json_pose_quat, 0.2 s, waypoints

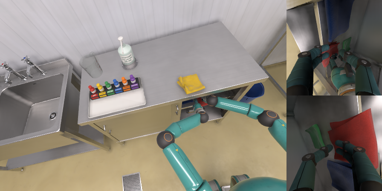R 792 -53 598, 63 -15 -76, -74 19 -65, 6, tips 0 -12 146, 12 11 147, -12 11 147. L 706 58 650, 72 -16 -68, 68 -4 73, 25, tips 0 22 146, 12 -20 147, -12 -21 147. Base. Camera 260 365 1665, 53 6 -85, -17 -97 -18
{"right": {"position": [0.792, -0.053, 0.598], "rotation": [0.215, -0.578, 0.739, -0.270], "gripper": 0.006, "thumb": [0.000, -0.012, 0.146], "index": [0.012, 0.011, 0.147], "middle": [-0.012, 0.011, 0.147]}, "left": {"position": [0.706, 0.058, 0.650], "rotation": [0.327, 0.682, 0.611, 0.233], "gripper": 0.025, "thumb": [0.000, 0.022, 0.146], "index": [0.012, -0.020, 0.147], "middle": [-0.012, -0.021, 0.147]}, "base": [0.000, 0.000, 0.000]}

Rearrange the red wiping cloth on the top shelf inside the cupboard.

{"right": {"position": [0.792, -0.053, 0.588], "rotation": [0.216, -0.578, 0.739, -0.270], "middle": [-0.012, 0.011, 0.146]}, "left": {"position": [0.705, 0.058, 0.650]}}
